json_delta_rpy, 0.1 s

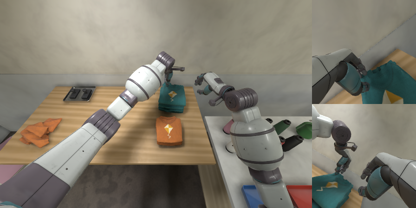R 727 -247 221, 54 22 -81, 81 11 57, 24, tips 22 36 153, 30 80 155, 6 80 154. L 898 -86 123, 0 -1 -100, -99 13 0, 24, tips 21 -36 154, 30 -80 154, 6 -80 154. Base. Head 0 48. Camera 189 0 673, 67 0 -74, 0 -100 0

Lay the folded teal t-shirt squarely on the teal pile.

{"right": {"grip": 0.21}}
